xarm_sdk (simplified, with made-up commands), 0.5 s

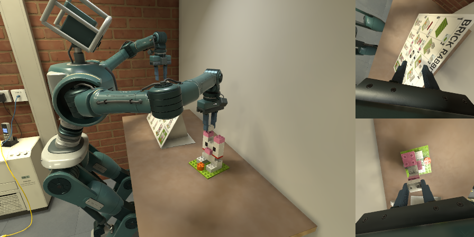R 517 -244 939, 0 -1 -100, -96 -29 0, 31. L 406 162 1076, 0 0 -100, 96 28 0, 40. Base. Camera 163 -903 1287, 28 88 -39, 95 -31 0
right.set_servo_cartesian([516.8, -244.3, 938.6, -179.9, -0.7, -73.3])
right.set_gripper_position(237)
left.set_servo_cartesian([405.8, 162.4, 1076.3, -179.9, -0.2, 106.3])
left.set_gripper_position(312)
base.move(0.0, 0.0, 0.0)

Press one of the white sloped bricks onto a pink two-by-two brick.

right.set_servo_cartesian([516.6, -246.7, 933.2, -180.0, -0.7, -73.3])
right.set_gripper_position(157)
left.set_servo_cartesian([405.9, 162.5, 1076.3, -179.9, -0.2, 106.3])
